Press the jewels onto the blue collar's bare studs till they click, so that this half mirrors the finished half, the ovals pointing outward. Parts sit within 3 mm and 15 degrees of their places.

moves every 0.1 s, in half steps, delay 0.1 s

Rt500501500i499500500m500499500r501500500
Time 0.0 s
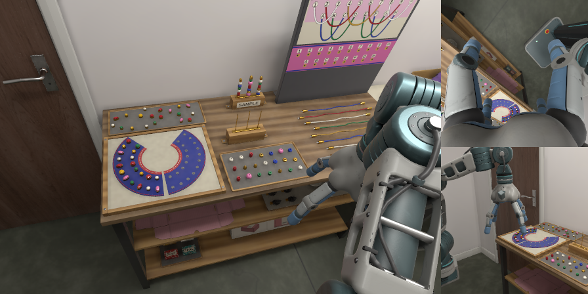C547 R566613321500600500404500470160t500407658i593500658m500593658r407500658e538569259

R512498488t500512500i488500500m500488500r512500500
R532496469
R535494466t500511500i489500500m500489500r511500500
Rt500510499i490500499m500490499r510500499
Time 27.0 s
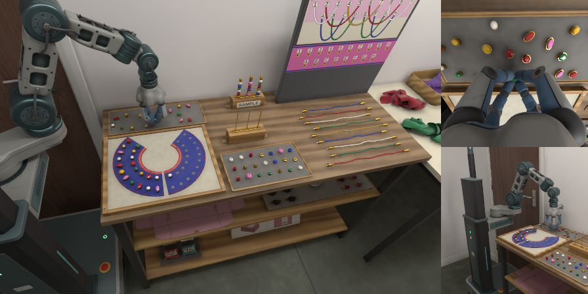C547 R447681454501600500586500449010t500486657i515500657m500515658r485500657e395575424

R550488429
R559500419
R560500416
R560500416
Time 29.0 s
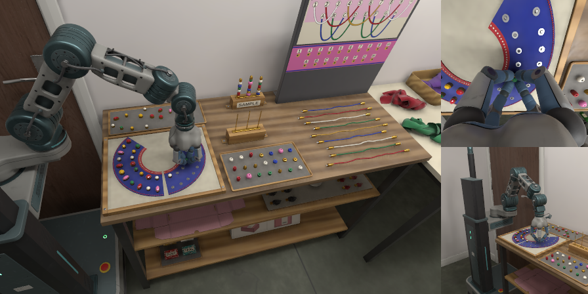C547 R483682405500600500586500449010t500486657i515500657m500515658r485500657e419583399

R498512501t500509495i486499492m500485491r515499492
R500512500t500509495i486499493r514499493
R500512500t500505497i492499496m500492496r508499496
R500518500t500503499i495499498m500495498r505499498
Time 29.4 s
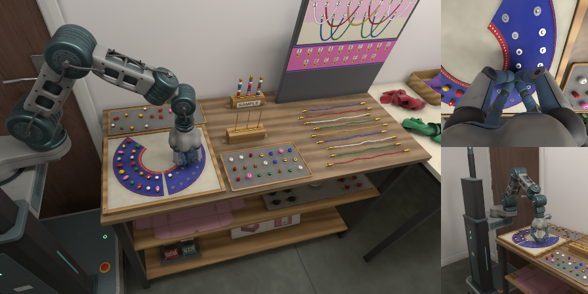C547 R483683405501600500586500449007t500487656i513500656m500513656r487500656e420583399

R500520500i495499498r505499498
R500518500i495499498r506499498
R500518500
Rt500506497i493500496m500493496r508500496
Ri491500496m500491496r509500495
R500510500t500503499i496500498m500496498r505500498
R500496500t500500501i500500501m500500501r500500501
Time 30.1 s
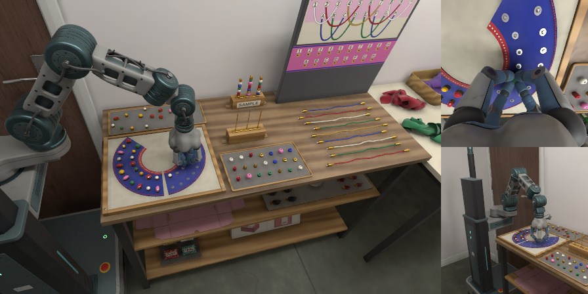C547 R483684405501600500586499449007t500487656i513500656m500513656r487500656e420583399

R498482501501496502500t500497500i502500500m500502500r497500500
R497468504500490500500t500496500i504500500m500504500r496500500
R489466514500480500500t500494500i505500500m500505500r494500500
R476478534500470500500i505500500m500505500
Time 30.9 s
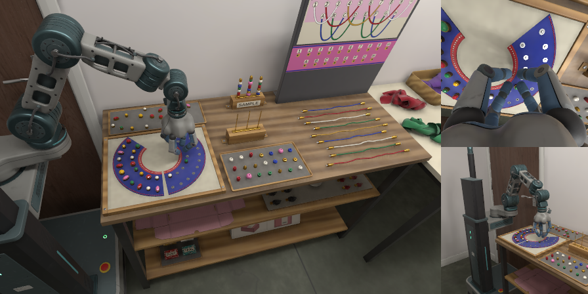C547 R475677416500600500597500474021t500480657i520500657m500520657r480500657e412578404

R438500587501464502500m500501500
R438500587501464502500i501500500
R439500587500464500500e467492529
R437500586500464500500
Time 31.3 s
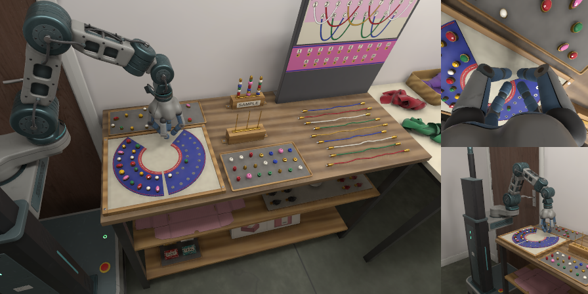C547 R461677434500600500600500501022t500479657i520500657m500521657r479500657e403576413

R438502583501464502500
R438508587501464502500
R442512583500464500500
R450516571500464500500
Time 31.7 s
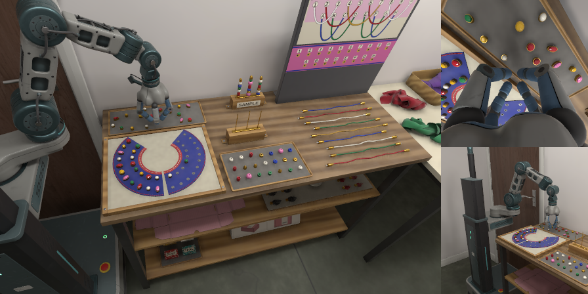C547 R448678453500600500596500528023t500479657i521500657m500521657r479500657e397575420

R461518554500464500500
R473520537501464502500
R485516520501472502500
R493508508500486500500
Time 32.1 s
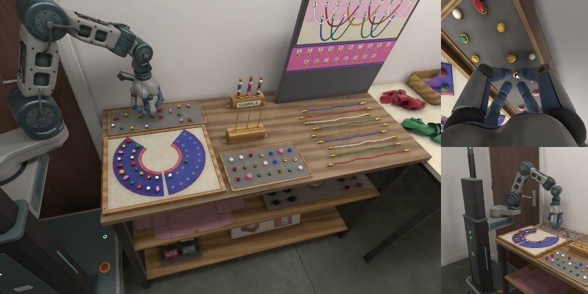C547 R439682465500600499585500553023t500479657i521500657m500521657r479500657e394576426

hold
hold
hold
R514510498502500499500
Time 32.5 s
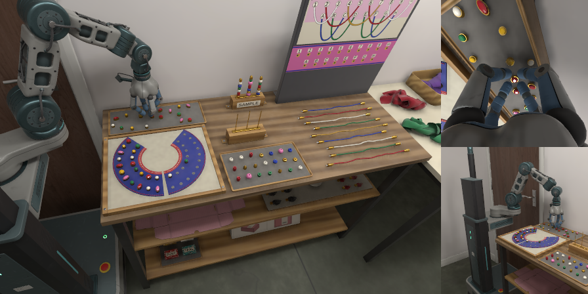C547 R438683466500600499582500558023t500479657i521500657m500521657r479500657e394576427

R524518495
R521522497
R508522498
R500514500
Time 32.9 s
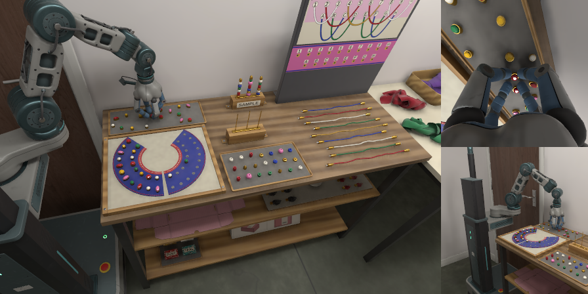C547 R442686465500600500582500558023t500479657i521500657m500521657r479500657e397578428

hold
hold
Rt500504500i496500500m500496500r504500500
hold
Ri496500500m500496500
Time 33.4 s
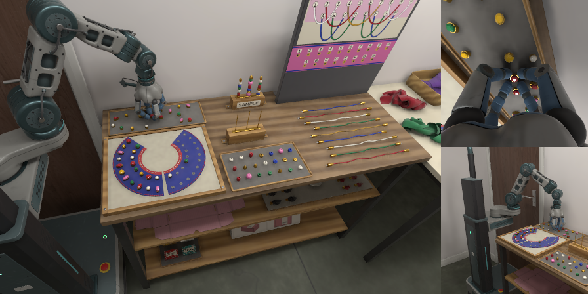C547 R442687465500600500582500558022t500480657i521500657m500520657r480500657e398578428

Rt500504500i496500500m500496500r504500500
Rt500504500i496500500m500496500r504500500
Rt500499500i499500500m500499500r499500500
Rt500500499i498500499m500498499r501500499
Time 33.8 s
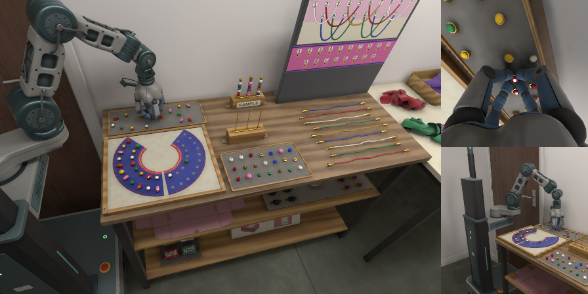C547 R442687465500600500582500558014t500484658i517500658m500517658r484500658e398578428

hold
R499500498i499500499m500499499
R499492498
R499478498500498500500
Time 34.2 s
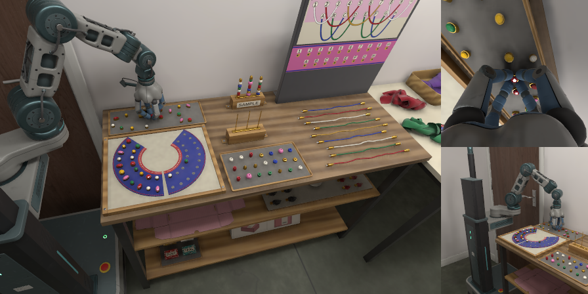C547 R442687465500600500582500558015t500483657i517500657m500517658r483500657e398578428

R501462497500492500500
R509458482500486500500
R520462459500478500500
R531474434501474502500
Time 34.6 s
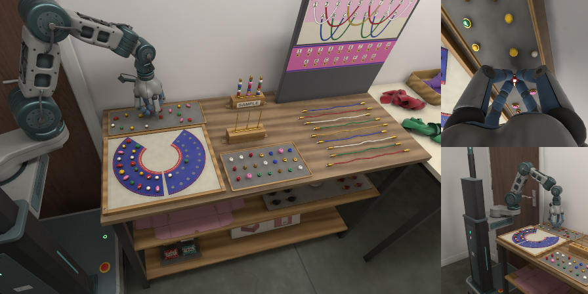C547 R443680463500600501577499564015t500483657i517500657m500517657r483500657e396576425

R540488412501474502500
R547498400500474500500
R548500397500474500500
R548500397498474501500
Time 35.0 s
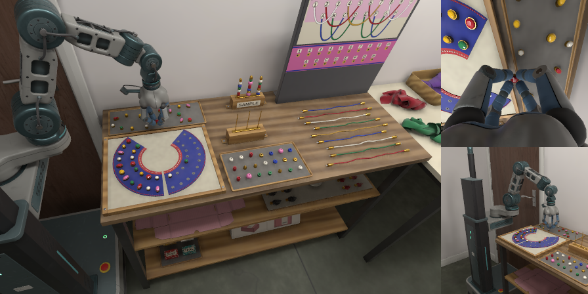C547 R452677444500600501563499578015t500483657i517500657m500517657r483500657e398574414

R548500397497474499500
R548500397499474498500e528502442
R547500398500474500500
R548500397500472500500m500498499
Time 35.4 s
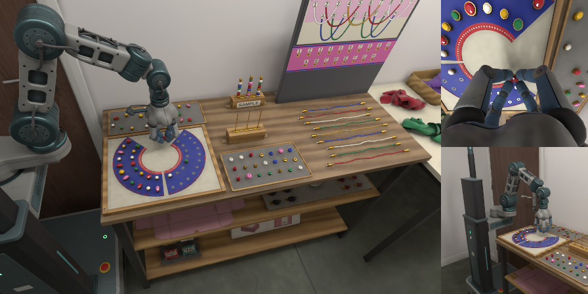C547 R462677422500600501547500588015t500483657i517500657m500517657r483500657e404574403

R549500399500472500500
R545502403500474500500
R539504415499474498500
R529506435499474498500
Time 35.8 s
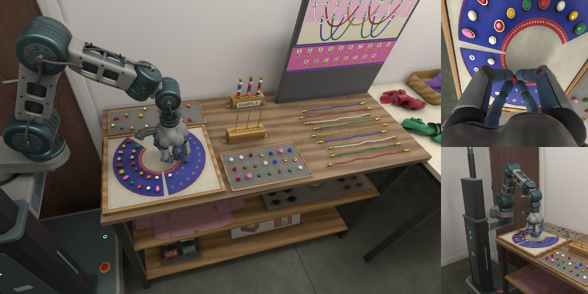C547 R472678401499600501528499596015t500483657i517500657m500517657r483500657e410576392

R520508455499474498500
R512514474500480500500
R506520490498490501500
R500520500
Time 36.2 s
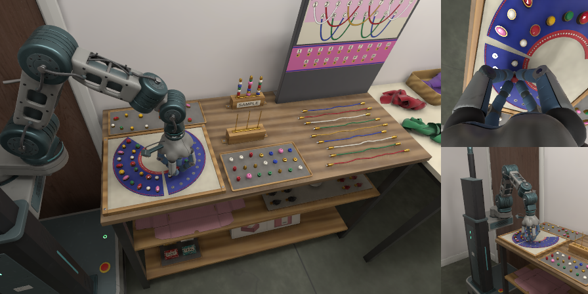C547 R476680392499600501512499599015t500483657i517500657m500517657r483500657e415578386

R499510503499500498500
hold
hold
hold
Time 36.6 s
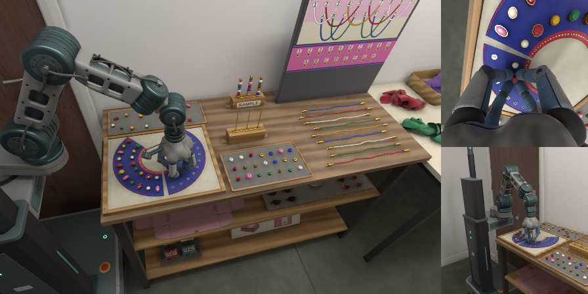C547 R476682393499600500512500599015t500483657i517500657m500517657r483500657e416579386

R500504500t500503499i494499498m500494498r506499498
R497510499t500507497i489499495m500489495r511499495
R497514499t500509495i485499492m500486492r514499492
R500512500t500509496
R500514500t500508496m500487493r513499493
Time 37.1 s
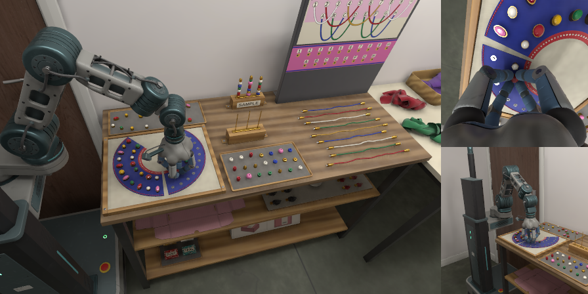C547 R476683392500600500512500599012t500484656i516500657m500515657r485500657e416579386

R500518500500500500500i487499493
R500518500i486499493r512499494
hold
hold
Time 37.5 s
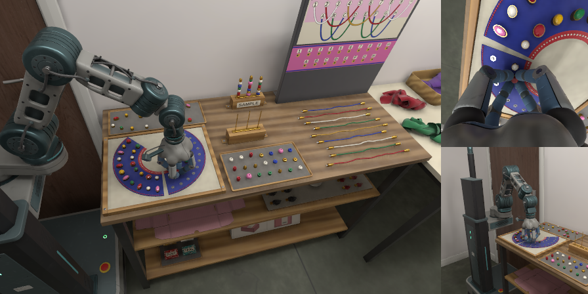C547 R476684393500600500512500599011t500485656i516500656m500515656r485500656e416579386

R500502500t500504498i493500497m500493497r506500497
R500488500t500501500i501500500m500501500r501500500
R499474503500504500500t500498500i502500500m500502500r498500500
R495462509500510500500t500497500i502500500m500502500r497500500
R490470529500516500500t500496501i503500501m500504501r495500501
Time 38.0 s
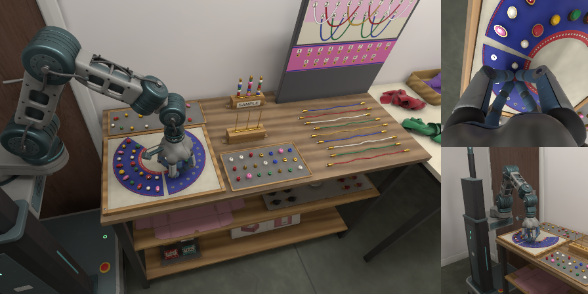C547 R476681393500600500513500599011t500485656i516500656m500515656r486500656e415578387

R481484553500520500500t500497501i503500501m500504501r496500501
R471494578500522500500t500497501i503500501r497500501
R463498593500524500500
R461500603500524500500
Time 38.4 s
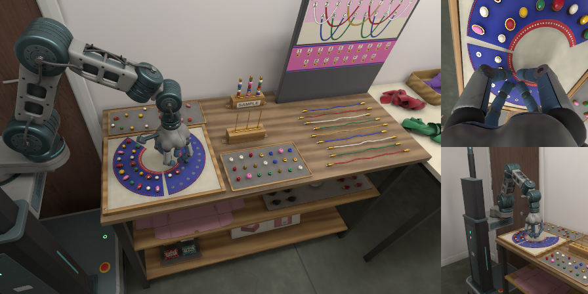C547 R472677403500600500526500596020t500481657i519500657m500519657r481500657e410576392

R459500604500522500500m500501500r499500500e480496547
R461500603500522500500i501500500
R462500600501524502500
R461500603501524502500
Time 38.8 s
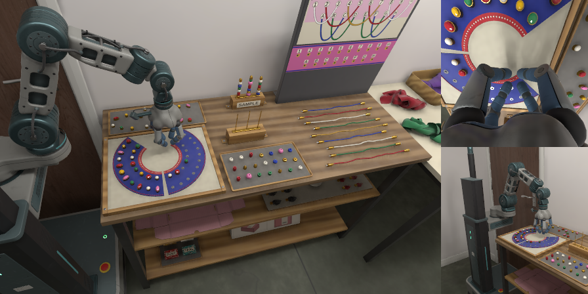C547 R464677425501600500543500590022t500479657i520500657m500521657r480500657e405575403

R461500603500522500500
R461504603500522500500
R462510600502524499500
R465514590502524499500
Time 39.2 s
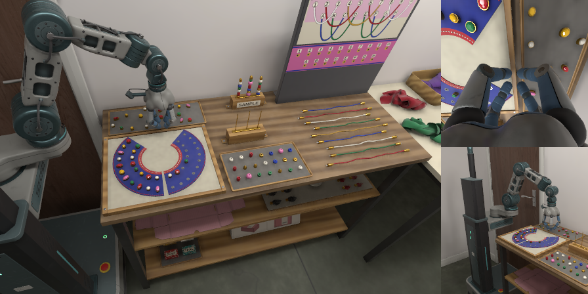C547 R455677447500600499558500582023t500479657i521500657m500521657r480500657e402576415

R470516576501522502500
R479520554501522502500
R488520535502522499500
R493512517502514499500
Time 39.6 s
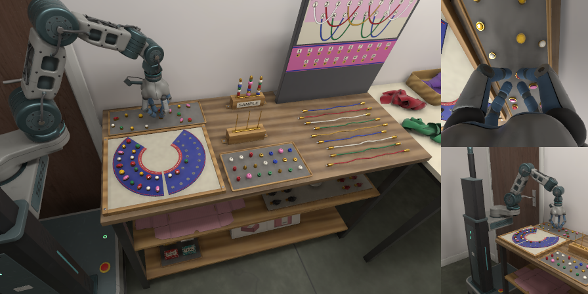C547 R449681463500600500571501571023t500479657i521500657m500521657r480500657e401578426

hold
hold
hold
R512510497
